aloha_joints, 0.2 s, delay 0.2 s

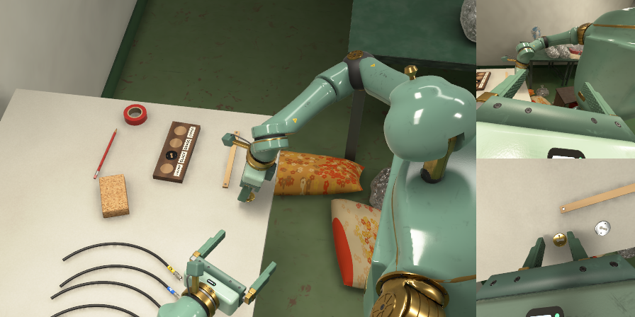R joints 67 49 -77 113 -156 95 32, 486 -210 38, 28 2 -96, 7 -100 0, 44. L joints 41 43 -24 108 -73 96 -94, 391 126 286, -34 -94 -7, -94 35 -4, 110. Torso joints 295. Camera 156 936 1564, 19 -62 -76, -96 -28 -1
[0.723, 0.747, -0.411, 1.883, -1.274, 1.683, -1.641, 1.00, 1.178, 0.851, -1.344, 1.979, -2.719, 1.665, 0.552, 0.40, 0.295]

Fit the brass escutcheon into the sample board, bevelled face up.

[0.723, 0.747, -0.411, 1.883, -1.274, 1.683, -1.641, 1.00, 1.149, 0.855, -1.345, 1.962, -2.727, 1.630, 0.554, 0.40, 0.295]
